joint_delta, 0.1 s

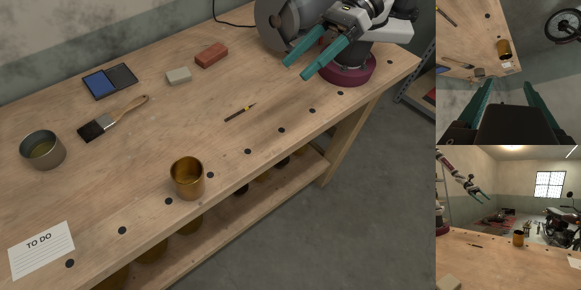R joints 11 -5 144 -114 38 -38, 336 -195 266, 54 -64 -55, 84 46 29, 59. Camera 813 -266 650, -57 -11 -81, -16 99 -2

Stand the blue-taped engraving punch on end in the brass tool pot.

R529550512554553519490
